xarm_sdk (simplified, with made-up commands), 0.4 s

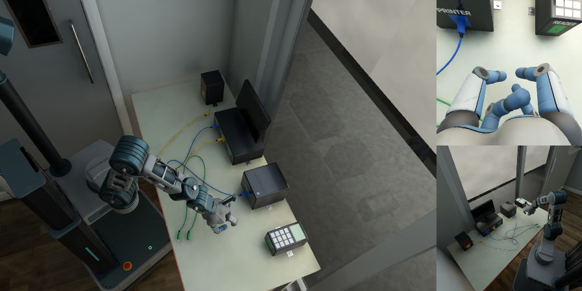R 323 -478 875, 34 -29 -89, -88 -44 -19, 22, tips 0 -21 157, 30 0 158, 0 20 158, 24 0 98. Base. Camera -66 -757 2124, 41 38 -83, 74 -67 5
arm.set_servo_cartesian([322.9, -478.0, 874.8, -167.8, -23.8, -68.6])
arm.set_gripper_position(117)
arm.move_thumb(0.0, -20.5, 157.5)
arm.move_index(30.5, 0.0, 157.5)
arm.move_middle(0.0, 20.5, 157.6)
arm.move_ring(23.6, 0.0, 98.2)
base.move(0.0, 0.0, 0.0)

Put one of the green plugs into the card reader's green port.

arm.set_servo_cartesian([267.2, -475.0, 870.4, -169.0, -12.2, -92.6])
arm.set_gripper_position(118)
arm.move_thumb(0.0, -20.6, 158.0)
arm.move_index(30.6, 0.0, 157.5)
arm.move_middle(0.0, 20.4, 157.6)
arm.move_ring(23.5, 0.0, 98.0)
base.move(0.1, 0.0, 0.0)
